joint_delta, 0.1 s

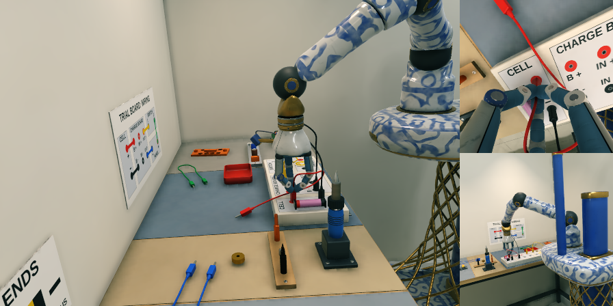R joints -61 60 -45 87 49 54 145, 507 277 874, 0 0 -100, -82 -57 0, 0, tips 0 -6 145, 4 4 144, -8 7 145. Torso joints 587. Base. Camera 616 1077 1234, 4 -95 -31, -100 -2 -8

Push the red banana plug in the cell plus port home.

R498503501502499498502500t500506498i495496497m506494497 T499 B500500500
